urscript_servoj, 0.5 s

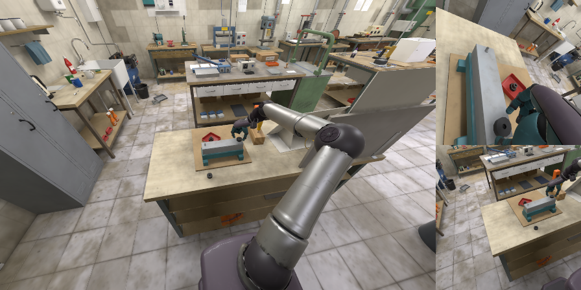R joints 51 50 54 74 -6 55 -65, 623 -102 158, 0 -1 -100, 61 79 -1, 25, tips 15 19 124, 15 75 126, 6 43 74, -10 40 66, -22 39 60. Torso joints 678. Base. Camera 23 136 708, 71 -14 -69, -19 -98 0
servoj([0.8976, 0.8738, 0.9417, 1.2938, -0.1114, 0.9540, -1.1384])
rq_move(189)
set_thumb([0.015, 0.019, 0.124])
set_index([0.015, 0.075, 0.126])
set_middle([0.006, 0.043, 0.074])
set_ring([-0.010, 0.040, 0.066])
set_little([-0.022, 0.039, 0.060])
set_torso([0.678])
set_base([0.000, 0.000, 0.0000])

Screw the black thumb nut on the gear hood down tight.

servoj([0.6743, 1.1542, 1.0203, 0.7799, -0.2688, 1.6855, -1.8175])
rq_move(209)
set_thumb([0.015, 0.024, 0.124])
set_index([0.015, 0.069, 0.126])
set_middle([0.006, 0.044, 0.074])
set_base([0.000, 0.000, -0.0002])
